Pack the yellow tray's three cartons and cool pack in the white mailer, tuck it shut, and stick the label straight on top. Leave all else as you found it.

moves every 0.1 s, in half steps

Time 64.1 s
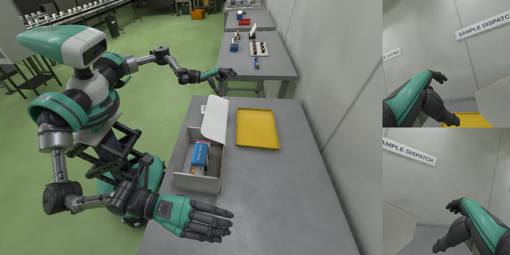C543 R504609293581559504553430453092t515493625i521600625m504600625r488601622l472600605e379637321 L534610436572559464432570479093t515507624i524400625m506399625r490460566l479461560e447601526

hold
R515500505 L510500490e506494489
R533500509 L524502477e517494471
R560502515 L543506460e525498450
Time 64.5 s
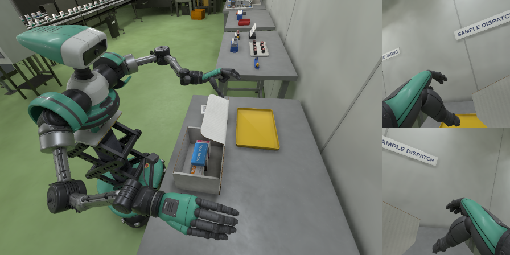C543 R508609294581559504553430453092t515493625i521600625m504600625r488601622l472600605e382637322 L537610433572559464432570479093t515507624i524400625m506399625r490460566l479461560e448600524

R577504523 L557508447e529504435
R571504530 L551506446e527502432
R550504532 L531504452500498500500
R514500530500500500500 L499502467
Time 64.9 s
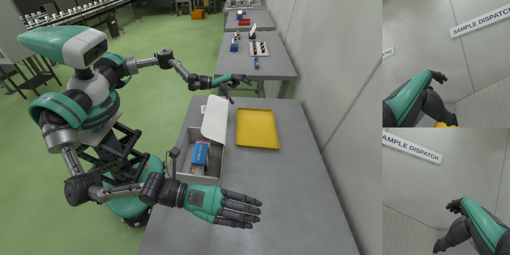C543 R522610300581559504554430453092t515493625i521600625m504600625r488601622l472600605e395636328 L546611422572559464432570479093t515507624i524400625m506399625r490460566l479461560e454601511

R482496527 L473496482
R458498525 L453498492
R450500524 L442500493t503501500
R449504528 L437504490t506501501e495500515
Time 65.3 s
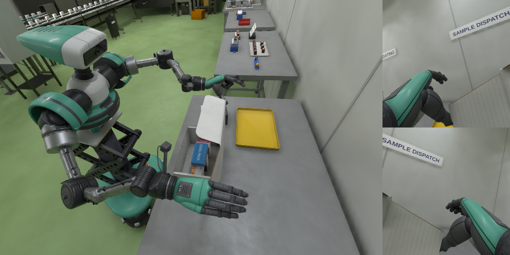C543 R513610305581559504554429454091t511495625i521600625m504600625r488601622l472600605e389640327 L537611421573559465432570479091t509505624i524400625m506399625r490460566l479461560e453601512

R450508532502498502500t505498499 L438508484500502502500t509502501e495498511
R455512537503494507500t506498499 L444512477499506506500t510502500e499498506
R465516539506490511500t506497499 L451516473499510512500t510502500
R477516540506484518500e476482478 L461516471502514521500t507502500
